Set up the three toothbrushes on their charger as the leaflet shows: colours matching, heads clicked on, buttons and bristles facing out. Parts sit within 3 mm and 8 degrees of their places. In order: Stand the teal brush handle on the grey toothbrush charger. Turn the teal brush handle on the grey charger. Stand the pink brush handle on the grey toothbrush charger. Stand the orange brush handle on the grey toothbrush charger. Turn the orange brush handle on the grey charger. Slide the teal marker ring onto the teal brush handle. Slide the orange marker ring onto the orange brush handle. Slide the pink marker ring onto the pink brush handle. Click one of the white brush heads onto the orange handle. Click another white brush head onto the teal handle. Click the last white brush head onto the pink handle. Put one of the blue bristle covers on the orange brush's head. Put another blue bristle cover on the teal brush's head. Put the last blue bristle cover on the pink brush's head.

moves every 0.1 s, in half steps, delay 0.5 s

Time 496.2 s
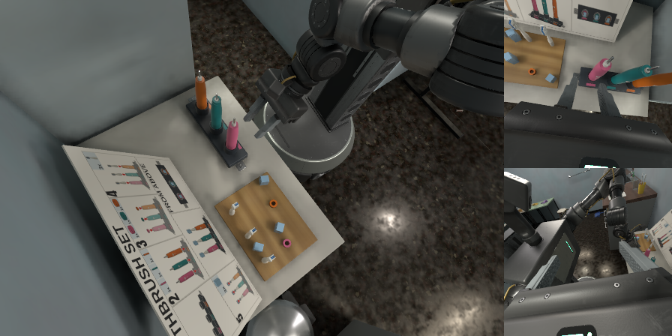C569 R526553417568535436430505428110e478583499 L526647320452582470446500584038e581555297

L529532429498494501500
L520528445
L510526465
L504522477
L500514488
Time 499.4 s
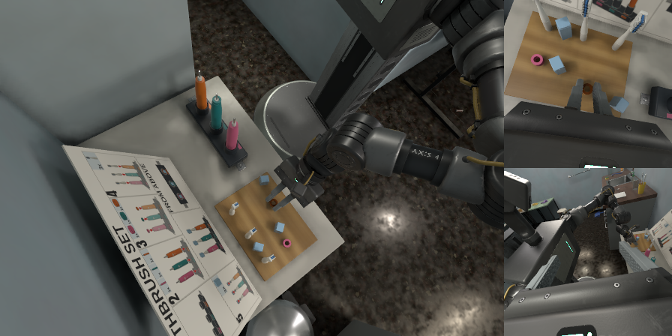C569 R526553417568535436430505428110e478583499 L538673286455582466440500580019e611586274

hold
L495490516
L490480535500502500500
L483468555500506500500
L477458574499506498500
L471452584499508498500e416440547
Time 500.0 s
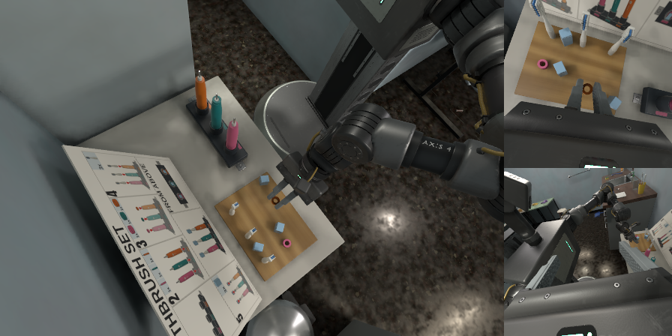C569 R526553417568535436430505428110e478583499 L538668286455582466439500580019e612581275

L468450586500508500500
L464448588500510500500
L462450585500510500500
L459450582500510500500
L453448581500510500500
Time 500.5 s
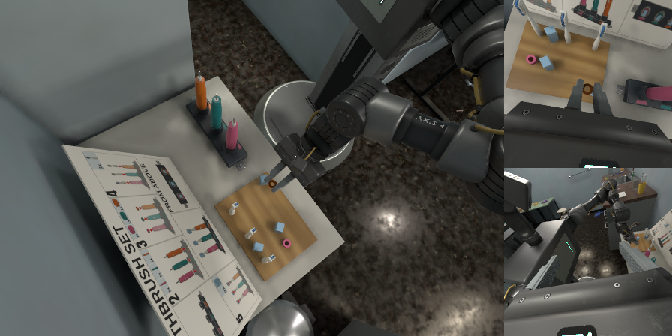C569 R526553417568535436430505428110e478583499 L534660300453582467443500582019e597571282

L451448580502510499500e456438573
L450448578502510499500e464430579
L446448576500510500500e467446573
L444450572500508500500e470466562
L446456564501508502500e475476553
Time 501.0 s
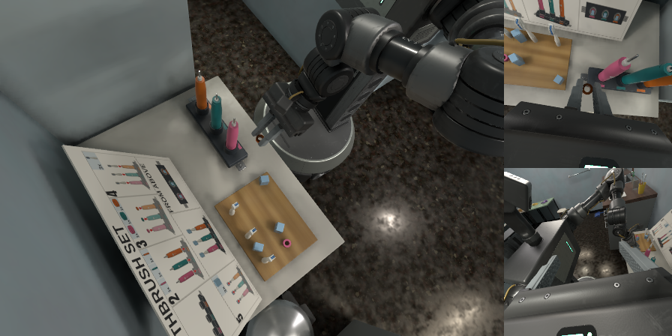C569 R526553417568535436430505428110e478583499 L524646324450582472451500587019e579557298

L452462554501506502500
L457474542
L463488532500502500500
L467498523
L471506514
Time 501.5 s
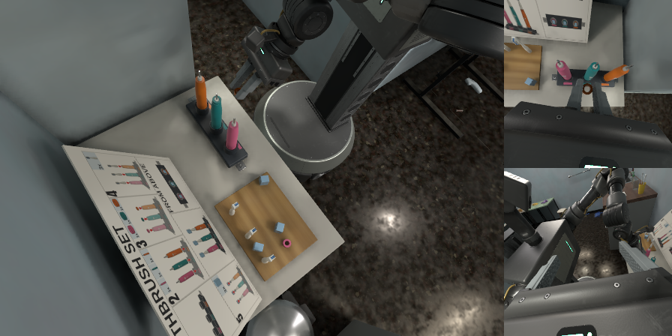C569 R526553417568535436430505428110e478583499 L509632345449582476458500591019e570544317

L482506505
L494502501
hold
hold
hold
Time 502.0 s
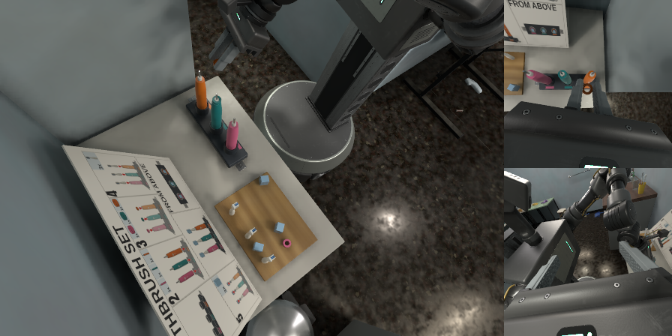C569 R526553417568535436430505428110e478583499 L498627354448582477460500592019e564544325

hold
L488500495
L475500489
L470502487
L474506489
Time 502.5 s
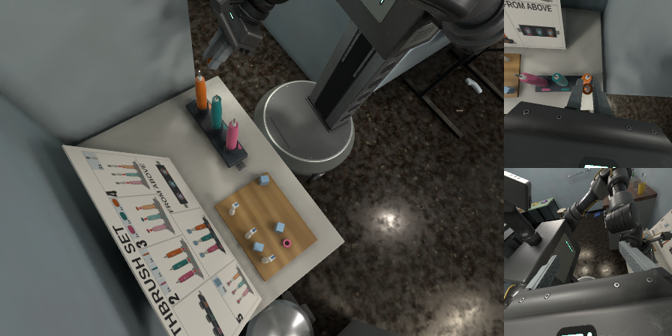C569 R526553417568535436430505428110e478583499 L496628355448582477460500592019e564544326

L483510494
L494514497
L499516498
L500518500
L500520500
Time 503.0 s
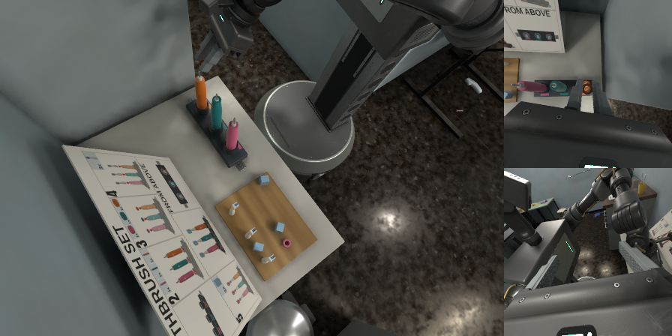C569 R526553417568535436430505428110e478583499 L491629352448582477460500592019e563546325

L500520500
L501520502
L503520501
L500518500
L500516500e497504502
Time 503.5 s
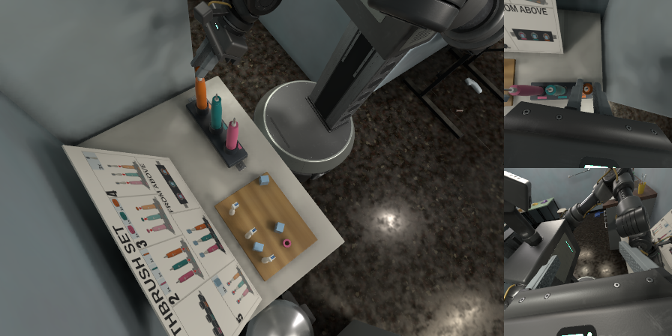C569 R526553417568535436430505428110e478583499 L490633352448582477460500592019e560550325

L501518497
hold
L499514498
hold
hold
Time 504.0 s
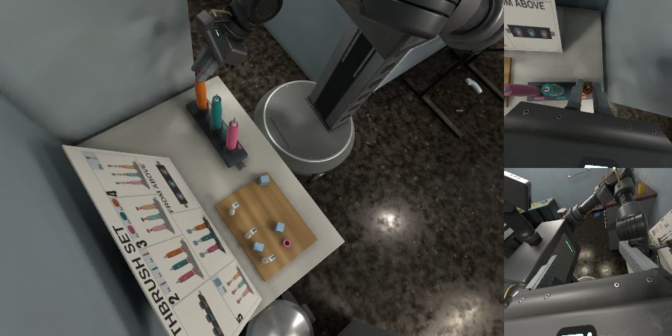C569 R526553417568535436430505428110e478583499 L490637352447582477460500592019e559552325

L501502502500500500519
L500502500
hold
hold
hold
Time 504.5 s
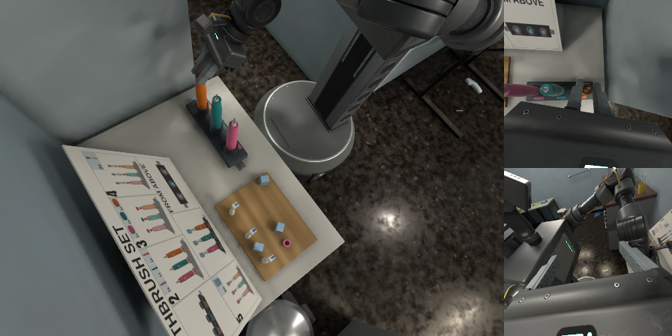C569 R526553417568535436430505428110e478583499 L490639352448582477460500592019e559553325

hold
L503498501
L514490504
L526482506
L540476503
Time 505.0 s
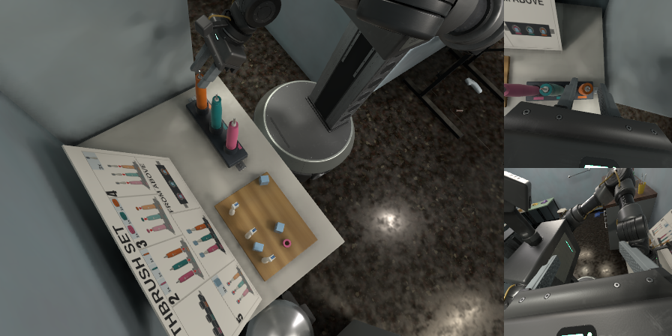C569 R526553417568535436430505428110e478583499 L490639352448582477460500592038e559553325

L551476492
L559482470500498500500
L564492446502496499497
L566502429e556490437
L564508421499496498500
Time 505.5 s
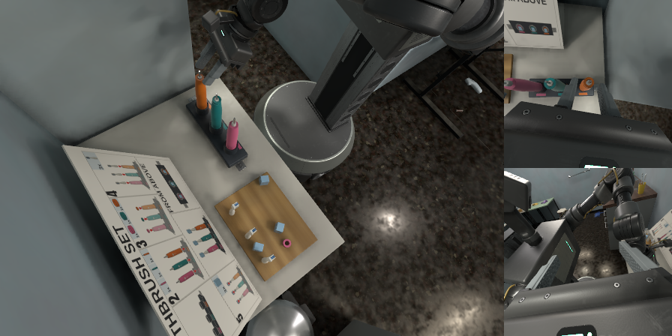C569 R526553417568535436430505428110e478583499 L495636353448582477460500592038e561550324

L560516419499496498497
L556522416500496500497
L552528412500496500500
L547532412500496500500
L545534413500494500500e572540437
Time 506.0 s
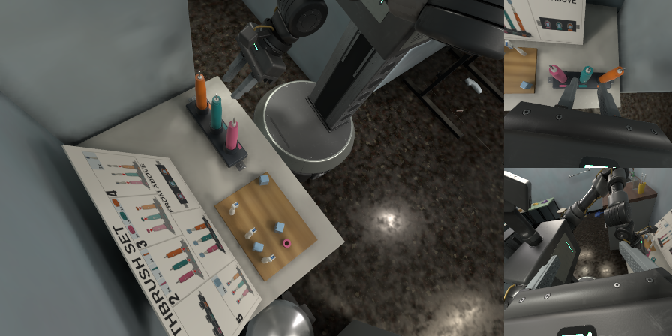C569 R526553417568535436430505428110e478583499 L512634338448582476458500591035e574546310

L543536412e575542445
L541536413499496498500
L541536413500496500497
L540536411500496500500
L542538410500496500500
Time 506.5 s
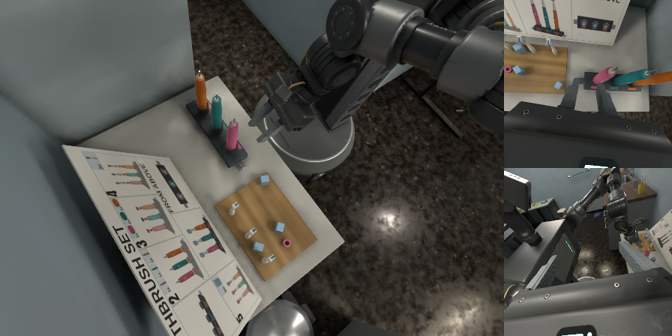C569 R526553417568535436430505428110e478583499 L526642314449582474454499589032e594556289

L541538413498496501500
L539536414498496501500
L538534420500496500500
L534532426500496500500
L528526439
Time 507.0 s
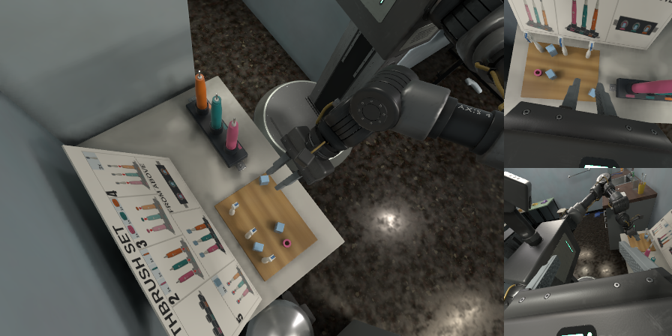C569 R526553417568535436430505428110e478583499 L537652290451583473451500587029e618571276

L520522454
L512522468
L506522478
L502514487
hold
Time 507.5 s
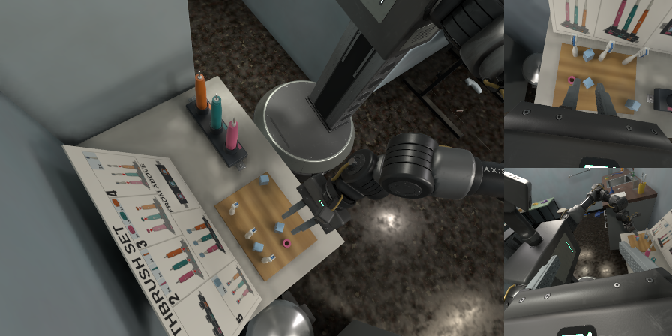C569 R526553417568535436430505428110e478583499 L547661269452583471448500586029e636582272

hold
hold
hold
L496512500
L492524498
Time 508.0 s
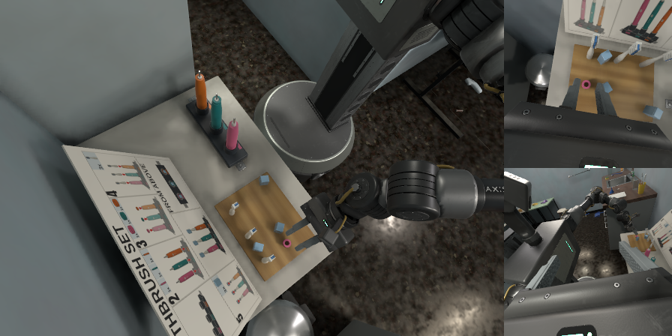C569 R526553417568535436430505428110e478583499 L549666263452582471448500586029e639585272

L493530495
L490532494
L493530495
L494524497
L496512497
hold
